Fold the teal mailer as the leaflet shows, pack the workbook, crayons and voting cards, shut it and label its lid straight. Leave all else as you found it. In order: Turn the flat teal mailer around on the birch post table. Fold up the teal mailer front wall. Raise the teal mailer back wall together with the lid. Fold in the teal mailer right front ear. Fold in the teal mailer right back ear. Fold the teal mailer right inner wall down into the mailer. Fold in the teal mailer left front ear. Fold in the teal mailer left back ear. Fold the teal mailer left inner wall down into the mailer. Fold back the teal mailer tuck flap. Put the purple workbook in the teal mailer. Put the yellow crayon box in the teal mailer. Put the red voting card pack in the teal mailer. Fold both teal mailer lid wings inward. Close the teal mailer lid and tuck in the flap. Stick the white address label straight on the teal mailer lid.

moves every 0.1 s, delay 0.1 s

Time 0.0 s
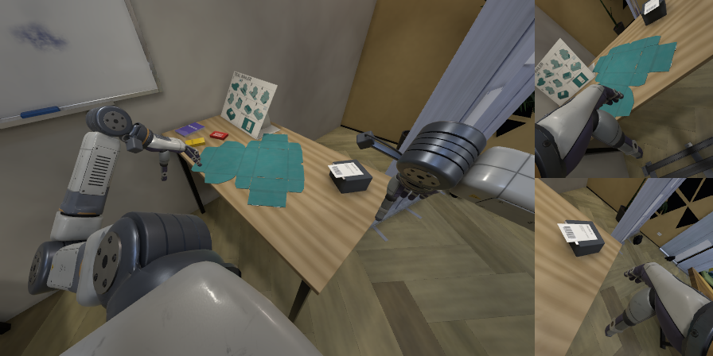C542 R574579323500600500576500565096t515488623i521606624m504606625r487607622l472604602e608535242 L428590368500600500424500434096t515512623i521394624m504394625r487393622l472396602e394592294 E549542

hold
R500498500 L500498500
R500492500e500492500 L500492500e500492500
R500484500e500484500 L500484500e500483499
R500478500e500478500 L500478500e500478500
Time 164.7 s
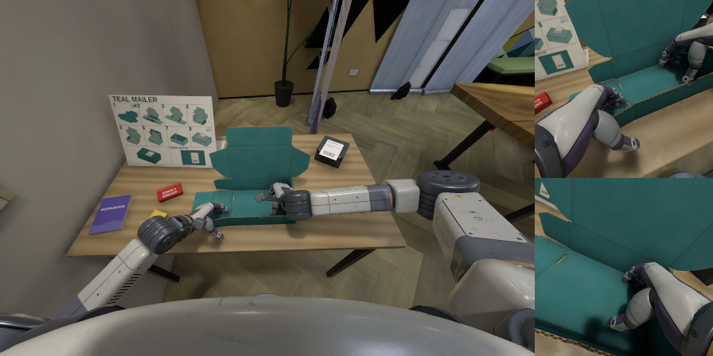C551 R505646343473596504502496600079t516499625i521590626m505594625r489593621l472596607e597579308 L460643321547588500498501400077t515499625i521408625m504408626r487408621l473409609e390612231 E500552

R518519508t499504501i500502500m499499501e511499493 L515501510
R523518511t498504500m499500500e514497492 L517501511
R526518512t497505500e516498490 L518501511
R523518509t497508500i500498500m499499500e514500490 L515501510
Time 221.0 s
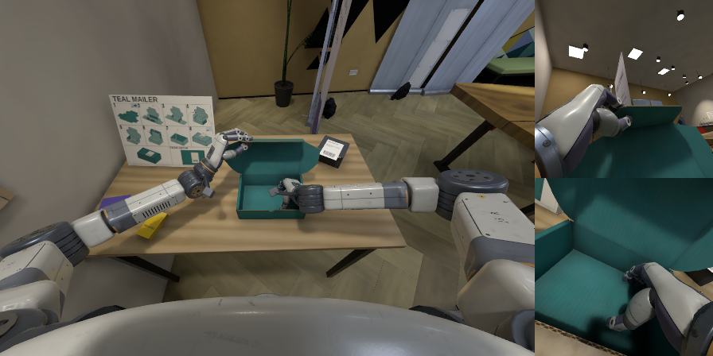C551 R514646348474596505502496600080t518499624i521593626m504595624r489594621l472596606e604575305 L484591368585513550501596472000t519457623i523445627m504447625r487449621l472451609e386593285 E500552

L501520507515500501500t492486494i497518492l501501500
L501519507515501501500
L501517507513501502500t494482492m501506497l502501500
hold
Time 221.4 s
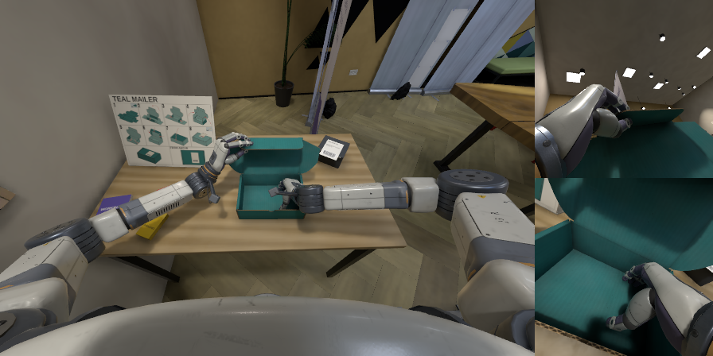C551 R514646348474596505502496600080t518499624i521593626m504595624r489594621l472596606e604575305 L484595369586502552501600494000t516460624i524447626m503447625r487448622l471450610e390596288 E500552

L501509505498500501500r502508496l504502499
L501504503490500500500
L501500502484500500500
L501499502481501500500
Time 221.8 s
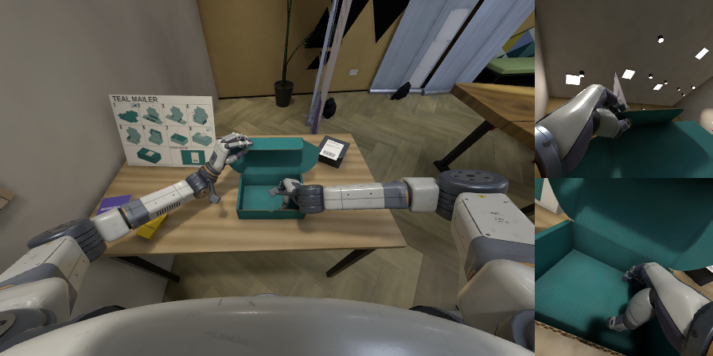C551 R514646348474596505502496600080t518499624i521593626m504594624r489594621l472596606e604575305 L484594368585506552501599488000t516460624i524447626m504447625r488448622l472450610e389595287 E500552

L501499502481501500500
L501499503481500500500e488492493
L501498503481500500500
L501498504481500500500
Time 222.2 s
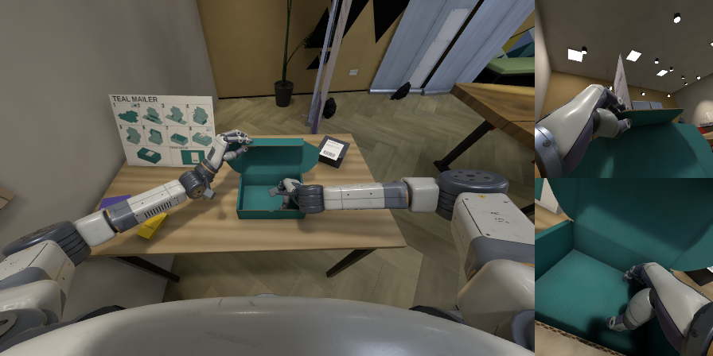C551 R514646348474596505502496600080t518499624i521593626m504594624r489594621l472596606e604575305 L484591368585516549501594467000t516460624i524447626m504447625r488448621l472450609e385593284 E500552

L501498504481500500500t495483493i496516493m500505498r501506497l504501499
L501498504481500500500
L501499504482500500500
L501499504486501500500t496481492l502500499
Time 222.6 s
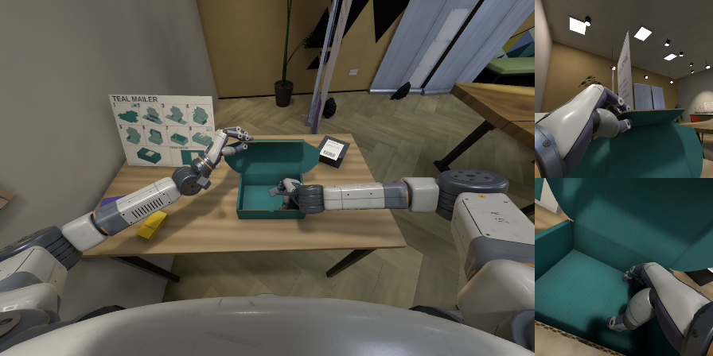C551 R514646348474596505502496600080t518499624i521593626m504594624r489594621l472596606e604575305 L484589367585530543501581441000t516462624i526450625m504448625r488449621l474450609e383594280 E500552

L506497503489502499500e515526488
L503499504490501499500e531546478
L500502504493499500500m501502499l502499500e527537481
Le513516491
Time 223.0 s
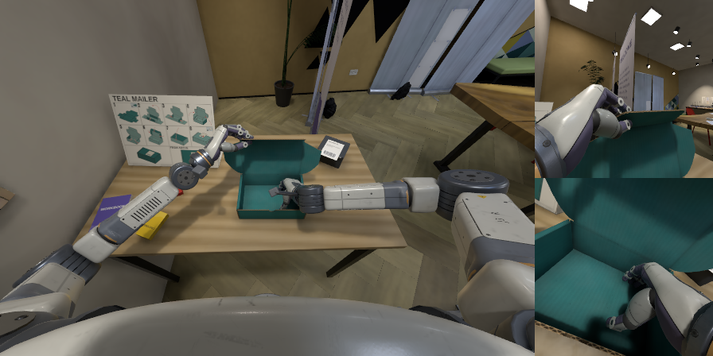C551 R514646348474596505502496600080t518499624i521593626m504594624r489594621l472596606e604575305 L484587367586534538501573431000t515463624i526451625m504449625r488449621l475449609e391606273 E500552

hold
Lt498479492i493514493m500502499r500505497l499499500
L500503503499500500500t499484494i494513493m500501499r500504498l499499500
L501502499t499494499i497504499m500501500r500501499l500500499
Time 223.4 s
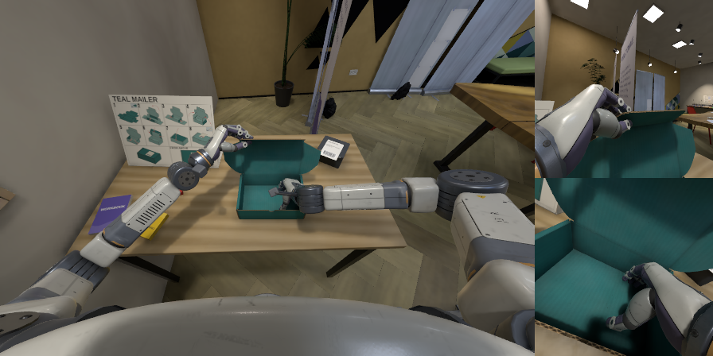C551 R514646348474596505502496600080t518499624i521593626m504594624r489594621l472596606e604575305 L484588367586535538501572431000t515463625i527451625m505449625r488449621l474448609e392608272 E500552

L501501496499500500500t500501500i500498500m500499500r500499500l501500500
L500501494t500502499i501495500m500497500r500497500l501497500
L500501493501500500500t500504500i502493501m500495500r500496500l500495501
L498500491504500500500t500516499i500480500m500486500r500484500l499482501
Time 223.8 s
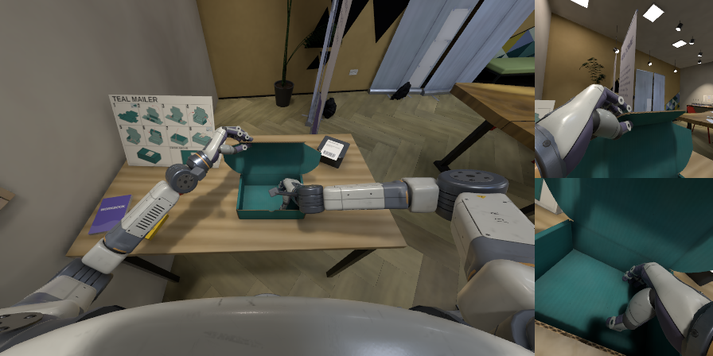C551 R514646348474596505502496600080t518499624i521593626m504594624r489594621l472596606e604575305 L484587363586535538501572431005t515466624i528447625m505446625r488446621l475445609e393610268 E500552

L493499489506500500500t500516500i497482501m500482501r501483500l498480501
L485497489t500511500i495485500r500488500l499486500
L477494490t500504500i497493500m500491500r500491500l499492499
L469490488i497496500l499496499
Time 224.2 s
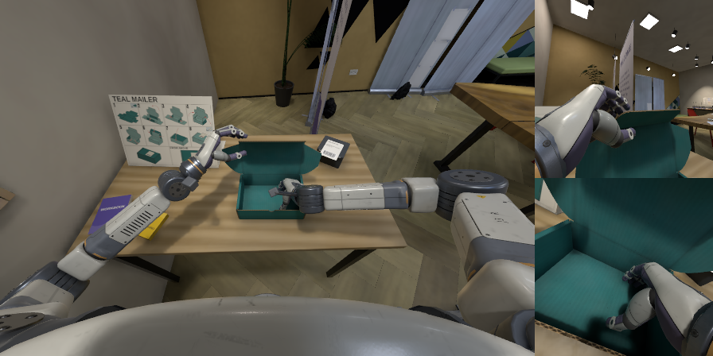C551 R514646348474596505502496600080t518499624i521593626m504594624r489594621l472596606e604575305 L477585358585533540501576435038t515481625i524427626m505428626r488429621l473426609e382601265 E500552

L466488487i498498500l499497500
L478493492500501500500i498499500e471458494
L493498499e489481500
Le498496501
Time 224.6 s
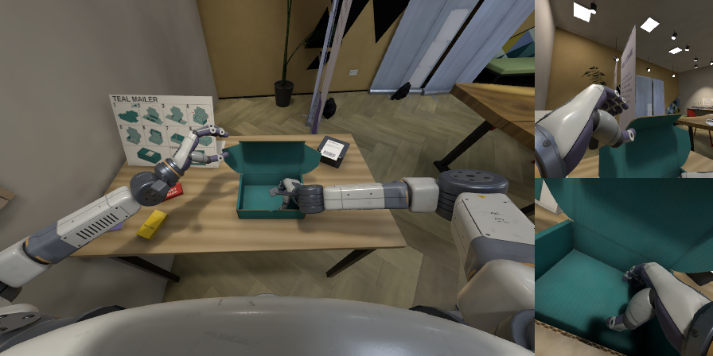C551 R514646348474596505502496600080t518499624i521593626m504594624r489594621l472596606e604575305 L468581353586532540501577436040t515481624i521426626m505426625r488425621l472423609e370585262 E500552

hold
R501516498 L499502503t500505500i500494500m499494500r500495500l500494500
R496507497497499501500 L488504501497500500500t500517500i500483500m500483500r500484501l500483498
R492493495497498501500 L478506498494500500500t500525500i500473499m500477501r500477501l500476494
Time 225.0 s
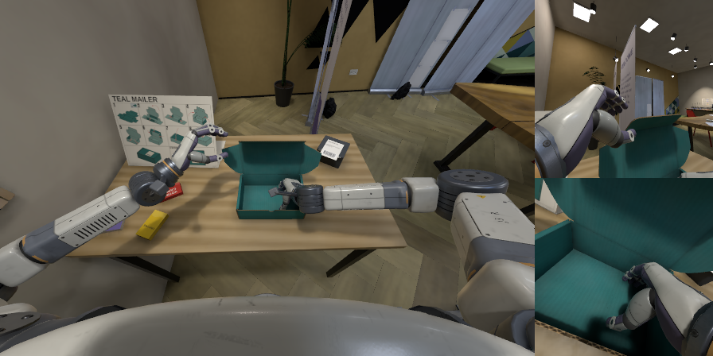C551 R514646348474596505502496600080t518499624i521593626m504595624r489595621l472596606e604575305 L467581353586533540501576435046t515483624i521422626m504422625r488422621l472419610e369585261 E500552

R491473496e502485505 L477510498489500500500t500533495i500466493m500465495r500466495l499474488
R496453499t499499500i500501499e507473505 L482513499484501500500t500527492i499477493m500475494r500472492l501482489
R503446498500499501500e513469501 L485514500482501500500i500485493
R506458497e511474499 L490513501485500500500t500508495m500493496l500494495
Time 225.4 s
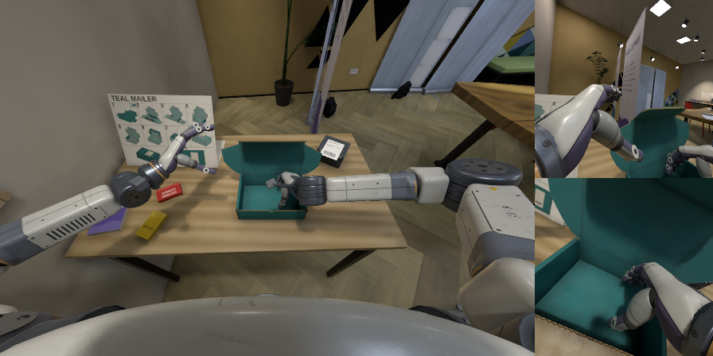C552 R512632345473596502501498600079t515499624i521593625m504594625r488595622l472596606e605569306 L458586351586539532500563422096t515519619i521387620m504387621r488385617l472390598e364573257 E500552

R504480499i500501500e506487499 L496507502492500500500t500503498i500497498l500497498
R501496500499499500500 L499503501
Ll500499500
Ll499499499
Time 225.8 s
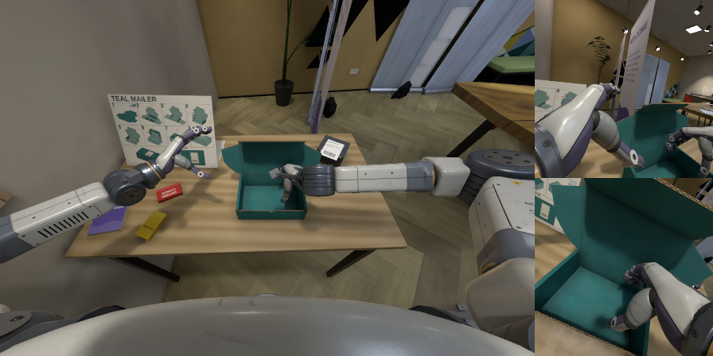C552 R513624345473596501499498600081t515499624i521595625m504594625r488595622l472596606e607562305 L456589351586542528500554416096t515524617i521383617m504382618r488382615l472386595e362568257 E500552

R500500500
R501497500 L499500499499500500500
R503493500 L497500498497500500500
R517491495500498500500 L494505498492500502500
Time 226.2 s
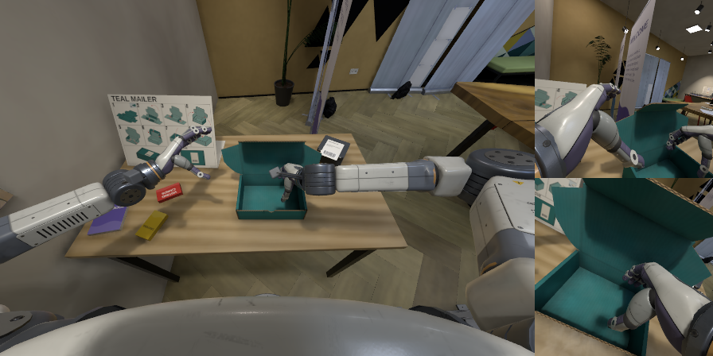C552 R513622345473596501499499600081t515499624i521595625m504594625r488595622l472596606e608561305 L456588351586543527500553415096t515524616i521383617m504382618r488382615l472388597e362567257 E500552

R535491489500495500500 L490513498486500504500
R539493487500494500500 L490515497486500505500
R533496489500495500500e528486471 L492512497490500506500
R525498491499496500500e521488476 L494511497493500507500
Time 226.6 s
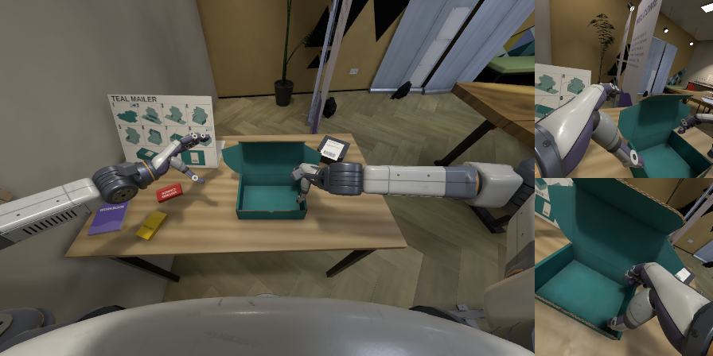C552 R527619340473596500492498600080t515499624i521595625m504594625r488595622l472596606e621557293 L451594349583553519497537407096t515524616i521383617m504382618r488382614l472388597e360558258 E500552

R523498492499496499500 L493511497494500507500
R525498491500496499500 L494512495494500508500
R530497490500496500500 L494512494495500510500
R534497489500495500500 L495512493495500512500
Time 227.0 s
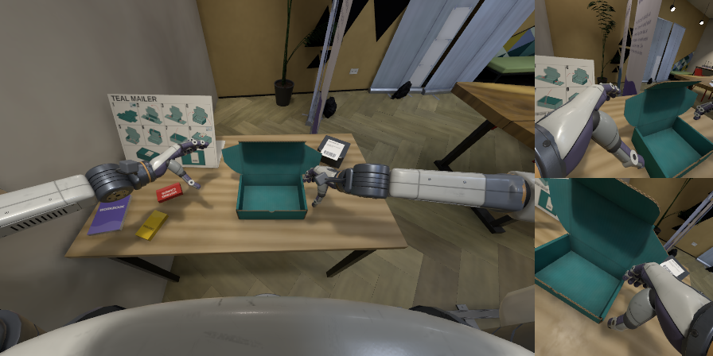C552 R539618336474596498486499599080t515499624i521595625m504594625r488595622l472596606e630553280 L449599347576564514494529404096t515524616i521383617m504382618r488382614l472388597e360551258 E500552

R538496488499494500500 L493515492495500514500
R544496486499493499500 L492518490494500516500e499492501
R542496486500494499500 L491520489493500517500
R534497488500495500500 L491519490493500518500
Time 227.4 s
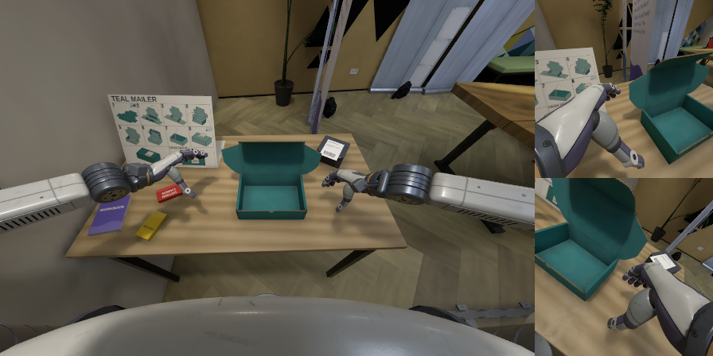C552 R554617331475597495478499598080t515499624i521595625m504594625r488595622l472596606e637550265 L445606344562578509490520403096t515524616i521383617m504382618r488382614l472388597e359549258 E500552

R522499493 L490521489493499518500
R510499498 L487519490493497517500
L482518491492493516500
L478516492493490514500
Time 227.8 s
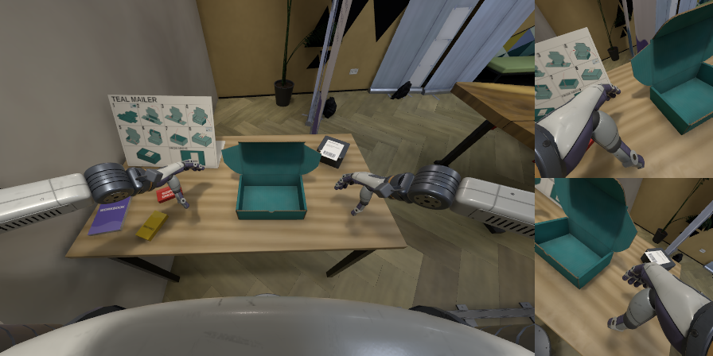C552 R562616328474596494475500597080t515499624i521595625m504594625r488595622l472596606e639549252 L438616338537593501491505400096t515524616i521383617m504382618r488382614l472388597e359548259 E500552

R499500500500499500500 L475512493494487511500
L472508495495485508500
L470505497496483506500
L469502498497481504500
